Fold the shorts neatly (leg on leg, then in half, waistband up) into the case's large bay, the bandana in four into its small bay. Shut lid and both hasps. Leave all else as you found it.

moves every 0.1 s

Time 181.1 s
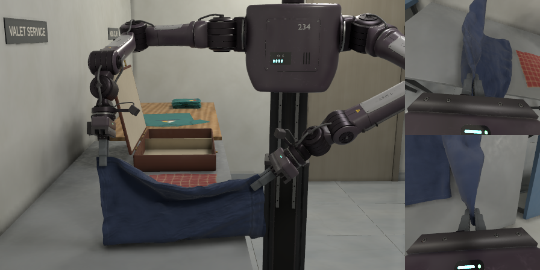C512 R430589558501595469500469405010e443500649 L534605559421561505494485599003e655525550

R497498486 L497499486 B484501500
R497499487 L497499487 B485502500
R498499488 L498499488 B486502500
R499498489 L499499488 B487501500
R499498489 L499499488 B488501500
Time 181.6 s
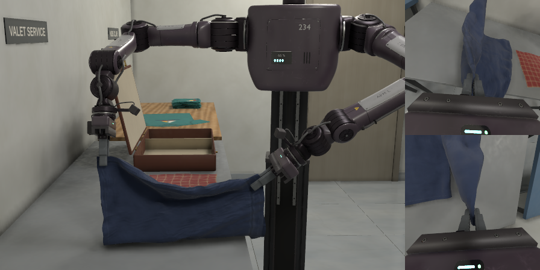C512 R431588558501595469500469405010e444500650 L534605559421561505494485599003e655524556

R497499490 L497499490e493496496 B489501500
R498499491 L498499491 B490501500
R499499492 L499499492 B490501500
R499499493 L499499493 B491501500
R500498494 L500499494 B493501500
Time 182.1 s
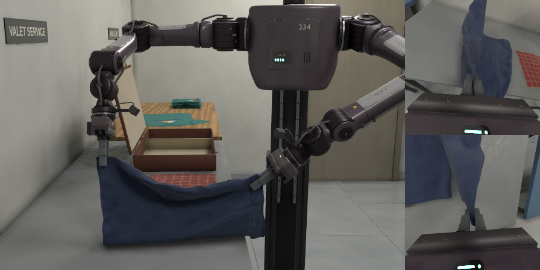C512 R430589558501595469500469405010e445500650 L534605560421561505494485599003e654523561

R500498495 L500499495 B494501500
R500499496 L500499495 B495500500
R500499497 L500499497 B496500500
R500498499
L501500500 B499500500
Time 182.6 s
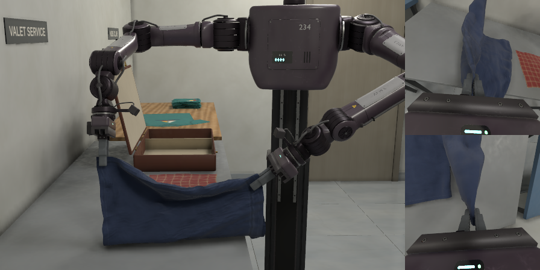C512 R430589558501595469500469405010e445500650 L534605560421561505494486599003e654523563

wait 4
L501499501
hold
hold
hold
R501501505499500500500 L502500503498501500500
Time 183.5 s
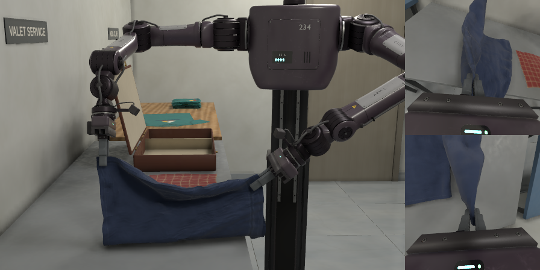C512 R430589558501595469500469405010e445500650 L534605559421561505494485599003e654523563

R501504510 L502502506496501499500
R501506515498500500500 L501503509494502499500
R501507517497500500500 L501503511494503499500
R501508520497500500500 L502504512493503499500
R501509521497500500500 L502505512492503499500
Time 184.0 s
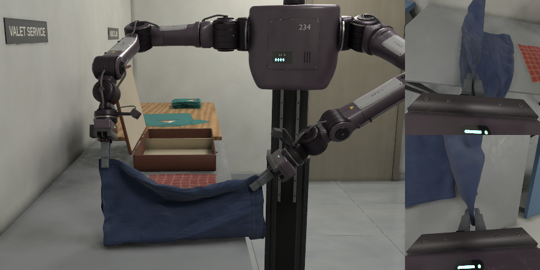C512 R430593566501594465500465406010e446500658 L534607564423563501498496600003e653524563

R501510522496500500500 L501506513491503499500
R500511523496500500500 L501506514490503498500
R500512524496500500500 L502507515490503498500
R501512525496500500500 L502507514490504499500
R501513525496500500500 L502507515490504498500
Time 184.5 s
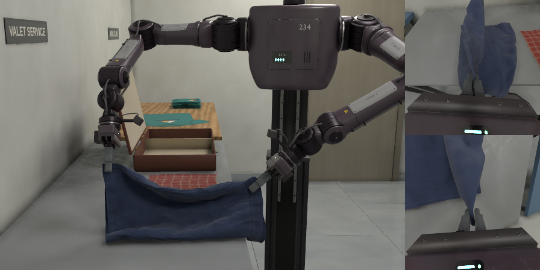C512 R430600578501591459500459409010e448499670 L534611571424565495505514599003e651526563

R500513525495500500500 L501507515489504498500
R500513525495500500500 L501507514489504498500
R501512524496500501500e505500513 L501507514490503498500
R501512522496500501500e504500512 L501507514491503499500
R501512520496500500500e503500507 L502507513491504499500
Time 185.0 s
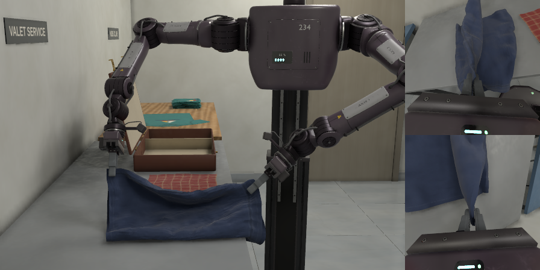C512 R430607591500587451501451413010e452497679 L534615579426566487513532594003e647530564

R501513520497500500500e502501506 L502508511491504498500
R501514520497500500500e501500503 L501509512491504497500
R500514519496500500500 L501509512491504497500
R501515521496500500500 L502510513491504497500
R502516520496500500500e497500493 L502511512491504497500
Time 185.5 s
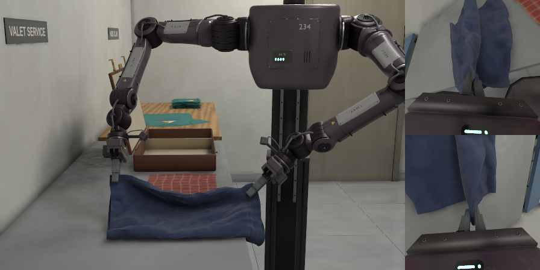C512 R430616602501584445500445416010e453497681 L535621585428567481522547585003e642533564

R501516520496500500500e494499486 L501511512491505497500
R502517520496500500500e493500483 L501512512491505497500
R502517520496500500500e492505480 L501512512491504497500
R501516519496500501500e491507476 L502511512491504497500
R501515518496500501500e492512472 L502511512491505497500
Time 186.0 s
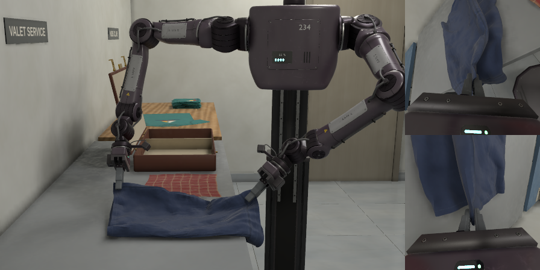C512 R430626613501580439501439420010e449498671 L535627591431568476532559574003e634538566

R501514517496500500500e492516469 L501511511491504497500
R501513516496500500500 L501510510492503497500
R502512514496500500500 L501508509493503497500
R502510512497500500500 L502507508494503498500
R502508510498500500500 L501506507495503499500
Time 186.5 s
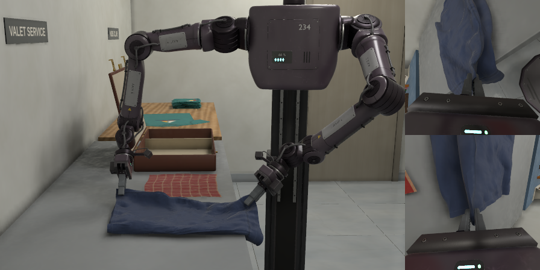C512 R430633621501575434501434425010e446509657 L535633596432568471540567562003e626542569

R502506508498500500500 L502505506496502499500
R502503505 L501503504498501499500
hold
R501499501 L501499500
R501499501
hold
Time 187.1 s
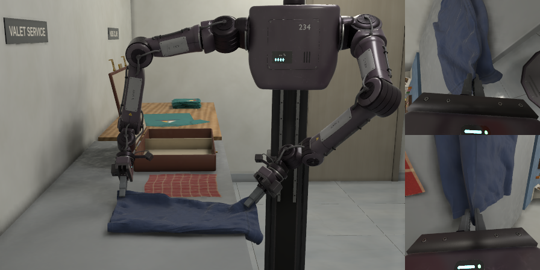C512 R430635623501574433501433426010e447513654 L535635598433567470542569559003e624543570

hold
hold
L501500500
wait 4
R502499502e500502504 L502500503
R502499504499500500500e501503503 L502501506501500500500
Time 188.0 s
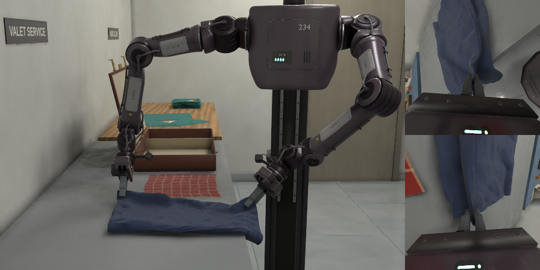C512 R431636623501574433501433426010e447513655 L535635598433567470542569559003e624543570

R503499506498501500500e501507501 L502502508501499501500
R504500505e501509500 L502503509501499501500
R503500505498500501500e502507501 L503502508
R502500504e502505501 L503501507501500500500
R502500502499500500500e501504501
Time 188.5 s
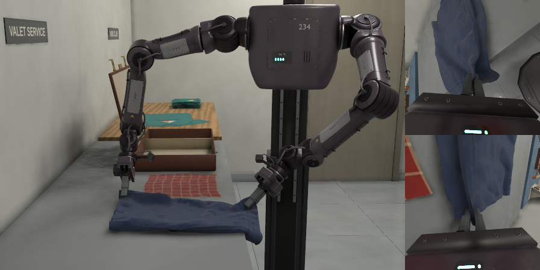C512 R432636626500572431501431428010e448516655 L536636601433568470541568561003e624545571

L501500502
hold
hold
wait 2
R501499501500500500518 L501500501500499501525
hold
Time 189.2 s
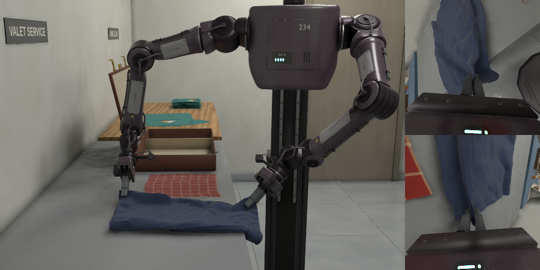C512 R432636625501572430500430428010e448516655 L536636602432567470540568562003e624545571

L501499501500500500500
L501499501
hold
hold
hold
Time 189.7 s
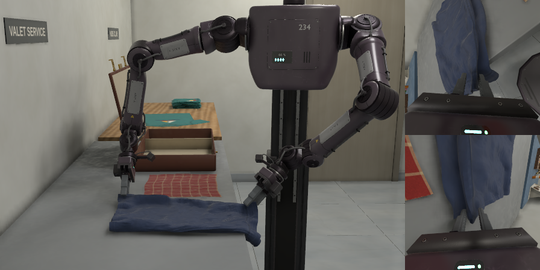C512 R432636625501572430500430428028e448516655 L536636602433567470540568562028e624545571

hold
hold
hold
hold
hold
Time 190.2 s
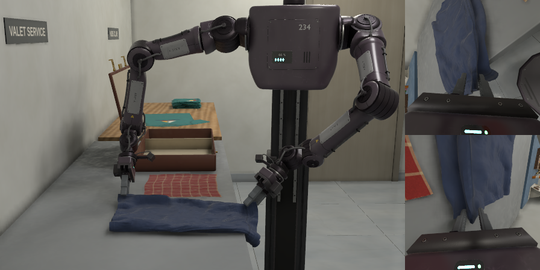C512 R432636625501572430500430428028e448516655 L536636602433568470540568562028e624545571

hold
hold
hold
hold
hold
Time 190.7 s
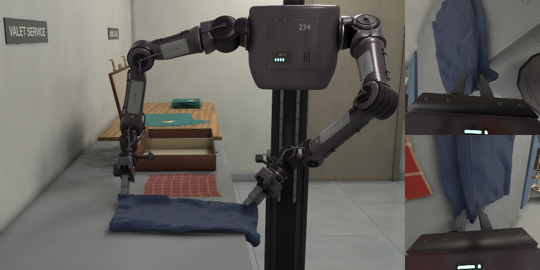C512 R432636625501572430500430428028e448516655 L536636602433568470540568562028e624545571

hold
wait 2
R501498502
R501496505 L504497502502499501500
R501494509 L506494504504498501500
R502491513 L508492505505497501500
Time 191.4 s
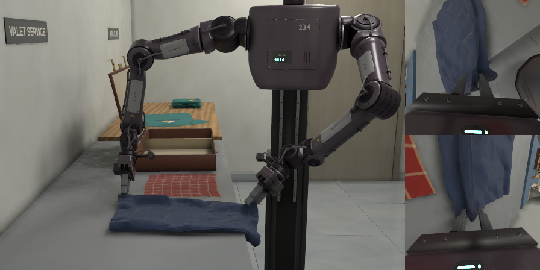C512 R431635627501572431500431428028e448516656 L537635602432568471539566564028e625545571

R502489515e500493509 L510490505506497502500
R501488516e500490510 L510489506507496503500
R500487516e499492508 L511489506508495503500
R501487511e499491506 L510489505508495503500
R501487507500500500532 L510489503508495503522
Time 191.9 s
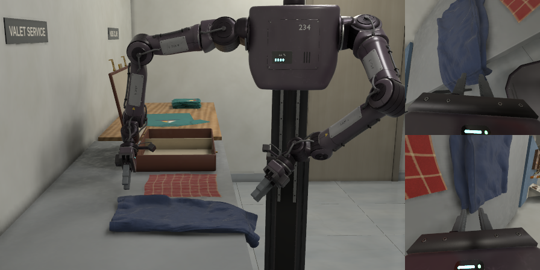C512 R432629635501572431500430428028e447510661 L542630605432569475530558576028e633543569

R501487503 L510490501509495501500
R501487500501500500500 L510491500509494500500
R502486497502499500500 L510491499509493500500
R502485494503499499500 L510491497510492500500
R502484492504500499500 L510491496510491500500
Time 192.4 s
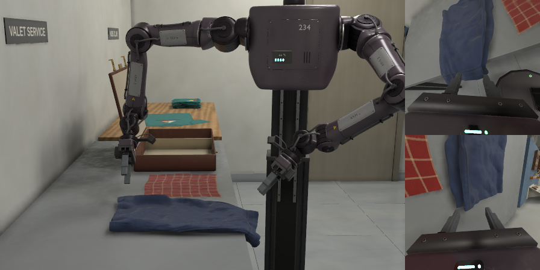C512 R432622634501574433500433426060e447499664 L547625604434572479519543588050e643540568

R502483491504500499500e502473504 L510491495511491499500
R503484490505499499500e503473503 L510490493512490499500
R503484489507499499500e505471505 L510490492512490500500
R503482486507499498500e507471507 L511491492513490500500
R503481486507499498500 L511490491513489499500
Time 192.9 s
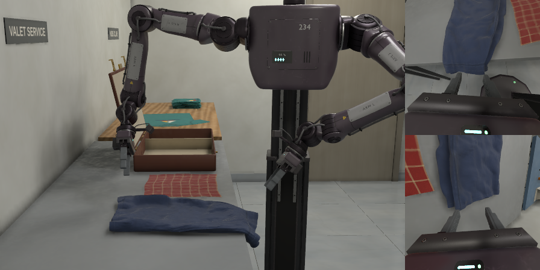C512 R433613628504581441499441419060e449483668 L552619600438577485502521598050e655535569

R504482485507499498500 L510491491513489499500
R504482485508499498500 L510491490513489499500
R503482484509499498500 L510491490514489499500
R503482484509499498500 L510491489514489500500
R504482484509499498500 L510491489514489500500
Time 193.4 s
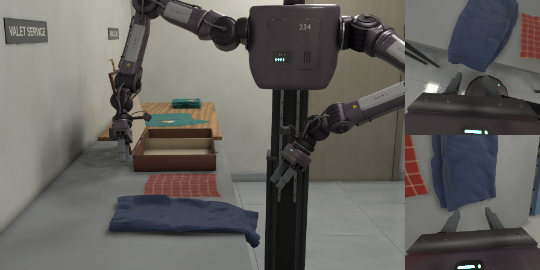C512 R434604619508588453499453412060e453471668 L557615595442581492483498598050e665530571

R504482484509499498500 L510491490513489499500
R504483484509499498500 L509491489513489499500
R503483485509499498500 L508491489513490500500
R504484485508499498500 L508492490512490500500
R504484485508499498500e499501497 L508492490511490499500
